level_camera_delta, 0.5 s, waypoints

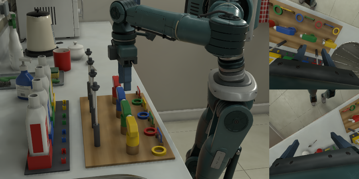R 6 251 1557, 0 100 0, -14 0 -99, 110. L -30 386 981, 0 100 0, 26 0 -97, 52. Base. Camera 569, 0 38 92, 100 0 0

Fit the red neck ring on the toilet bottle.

R500500500500500500500 L574627512500510499500
